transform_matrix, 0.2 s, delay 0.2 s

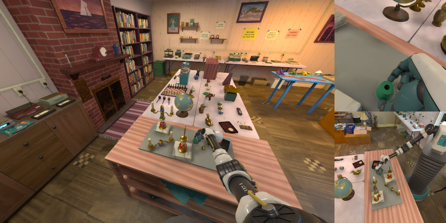R 557 -489 823, 18 37 -91, 90 -44 0, 23, tips 15 21 124, 15 73 125, 6 43 74, -10 40 66, -22 39 60. Base. Camera 75 -39 1556, 75 -31 -58, -38 -93 0
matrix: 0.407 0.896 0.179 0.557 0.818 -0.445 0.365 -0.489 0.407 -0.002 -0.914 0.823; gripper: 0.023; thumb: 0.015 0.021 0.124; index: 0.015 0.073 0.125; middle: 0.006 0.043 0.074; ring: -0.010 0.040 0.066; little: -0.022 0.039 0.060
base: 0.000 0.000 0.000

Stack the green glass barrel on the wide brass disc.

matrix: 0.408 0.895 0.179 0.557 0.818 -0.445 0.363 -0.487 0.405 -0.002 -0.914 0.818; gripper: 0.005; thumb: 0.016 0.030 0.122; index: 0.017 0.061 0.123; middle: 0.006 0.043 0.072; ring: -0.010 0.040 0.064; little: -0.021 0.039 0.058
